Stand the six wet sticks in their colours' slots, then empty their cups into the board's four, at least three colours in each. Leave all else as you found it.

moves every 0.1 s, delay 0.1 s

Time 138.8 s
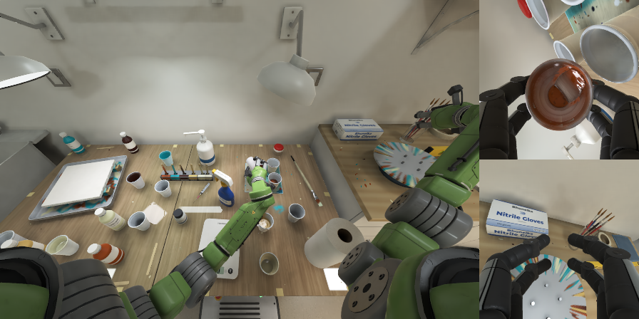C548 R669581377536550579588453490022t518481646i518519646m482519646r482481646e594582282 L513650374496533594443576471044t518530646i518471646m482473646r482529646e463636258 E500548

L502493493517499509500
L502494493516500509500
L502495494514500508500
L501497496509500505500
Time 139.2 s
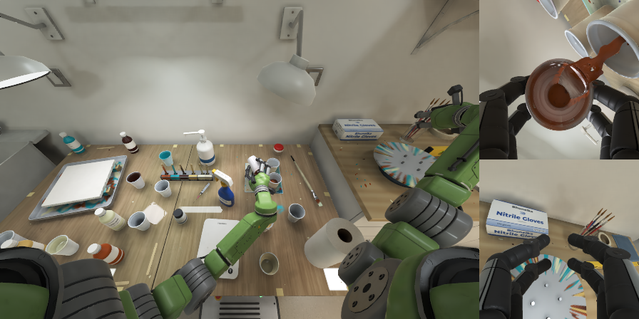C548 R669581377536550579588453490022t518481646i518519646m482519646r482481646e594582282 L515647371493508599431572490044t518530646i518471646m482473646r482528646e463638256 E500548

L499498498504500502500
hold
hold
L499499499
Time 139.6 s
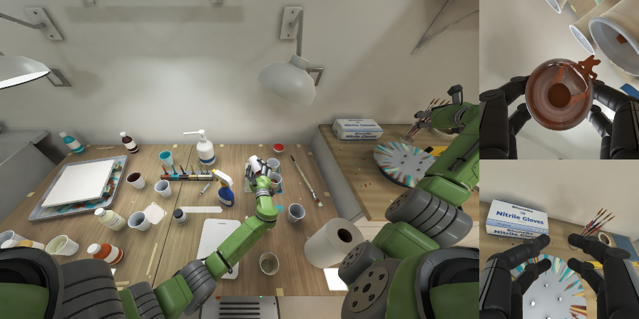C548 R669581377536550579588453490022t518481646i518519646m482519646r482481646e593582282 L515646371493504600430571492044t518530646i518471646m482473646r482528646e462639256 E500548

hold
hold
hold
hold
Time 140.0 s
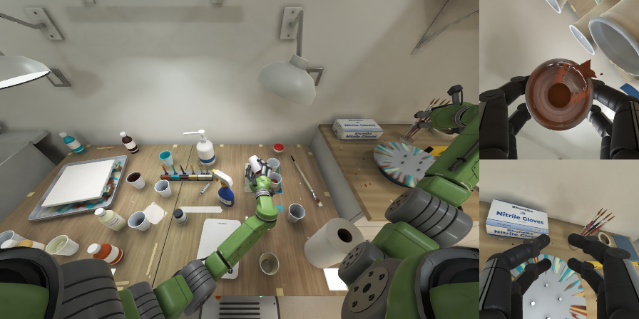C548 R669581377536550579588453490022t518481646i518519646m482519646r482481646e593582282 L515646371493504600430571492044t518530646i518471646m482473646r482528646e463639256 E500548

hold
hold
hold
hold
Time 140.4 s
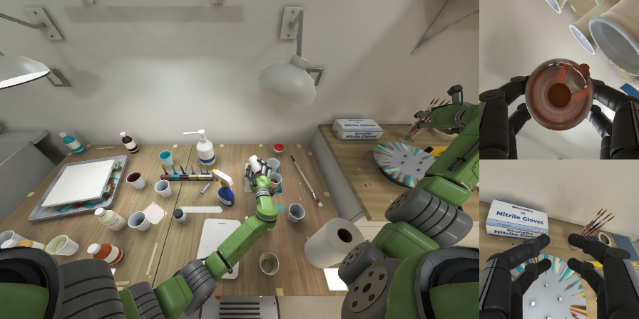C548 R669581377536550579588453490022t518481646i518519646m482519646r482481646e594582282 L515646371493504600430571492044t518530646i518471646m482473646r482528646e463639256 E500548

hold
hold
hold
hold
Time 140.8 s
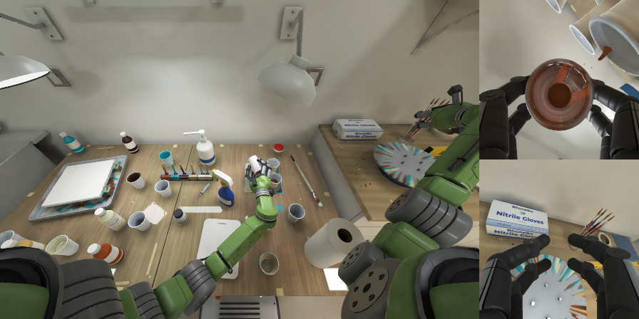C548 R669581377536550579588453490022t518481646i518519646m482519646r482481646e594582282 L515646371493504600430571492044t518530646i518471646m482473646r482528646e463639256 E500548

hold
hold
hold
hold
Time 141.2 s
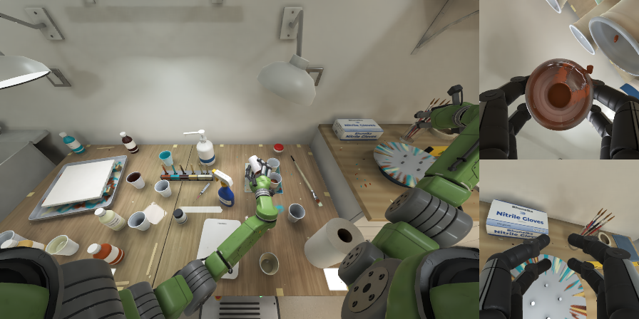C548 R669581377536550579588453490022t518481646i518519646m482519646r482481646e594582282 L515646371493504600430571492044t518530646i518471646m482473646r482528646e463639256 E500548

hold
hold
hold
hold
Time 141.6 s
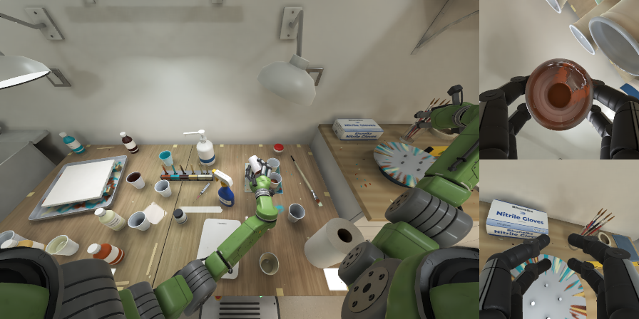C548 R669581377536550579588453490022t518481646i518519646m482519646r482481646e594582282 L515646371493504600430571492044t518530646i518471646m482473646r482528646e463639256 E500548

hold
hold
hold
hold
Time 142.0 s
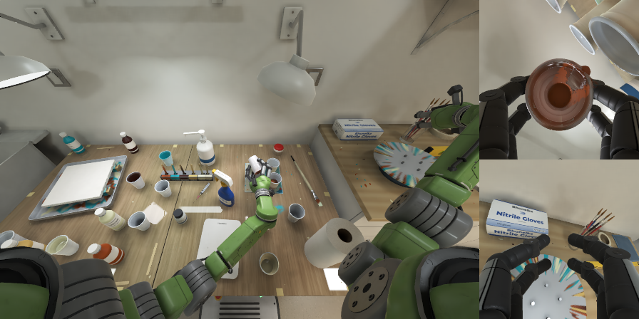C548 R669581377536550579588453490022t518481646i518519646m482519646r482481646e594582282 L515646371493504600430571492044t518530646i518471646m482473646r482528646e463639256 E500548

hold
hold
hold
hold
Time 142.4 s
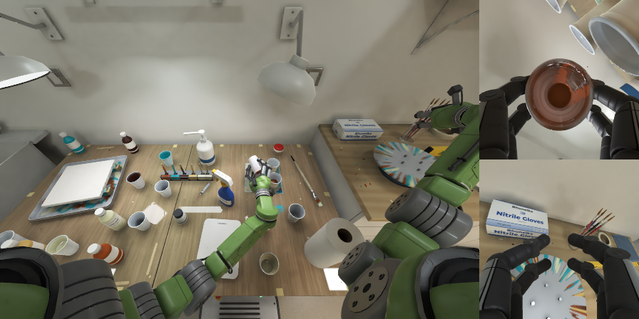C548 R669581377536550579588453490022t518481646i518519646m482519646r482481646e594582282 L515646371493504600430571492044t518530646i518471646m482473646r482528646e463639256 E500548

hold
hold
hold
hold
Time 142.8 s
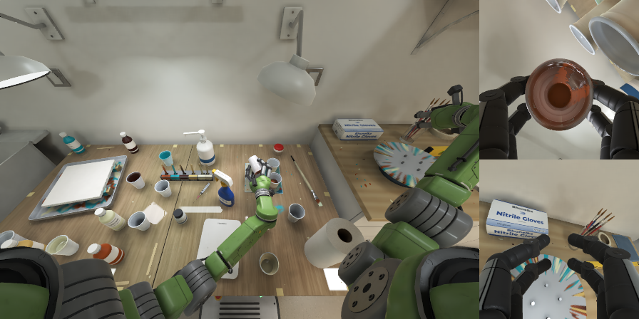C548 R669581377536550579588453490022t518481646i518519646m482519646r482481646e594582282 L515646371493504600430571492044t518530646i518471646m482473646r482528646e463639256 E500548

hold
hold
hold
hold
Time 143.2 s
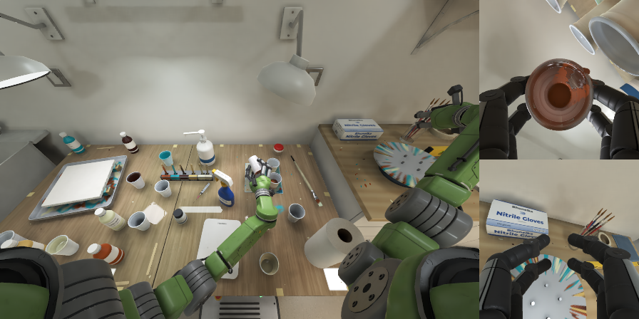C548 R669581377536550579588453490022t518481646i518519646m482519646r482481646e594582282 L515646371493504600430571492044t518530646i518471646m482473646r482528646e463639256 E500548

hold
hold
hold
hold
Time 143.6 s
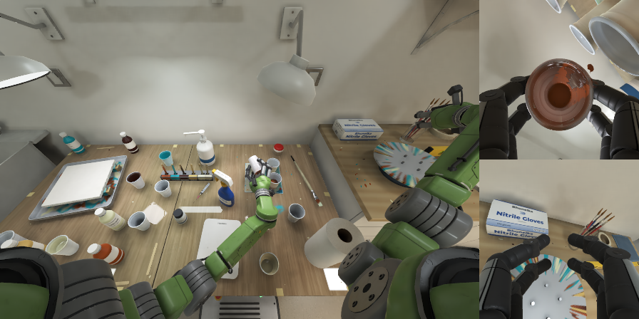C548 R669581377536550579588453490022t518481646i518519646m482519646r482481646e594582282 L515646371493504600430571492044t518530646i518471646m482473646r482528646e463639256 E500548

hold
L497502502493500496500
L495504505486500491500
L494505506482500489500
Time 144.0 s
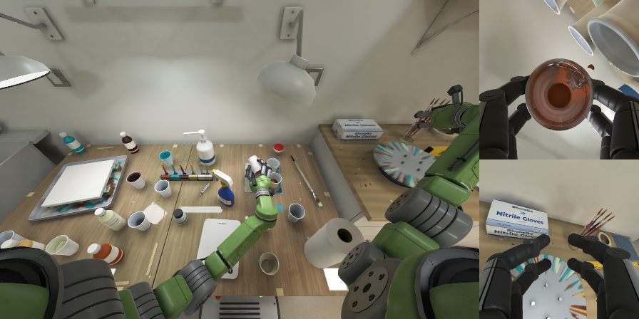C548 R669581377536550579588453490022t518481646i518519646m482519646r482481646e593582282 L514647372493511599433573487044t518530646i518471646m482473646r482528646e462638256 E500548

L494505506479500488500
L495503507478500487500
L496500507479500487500
L496497506478500487500
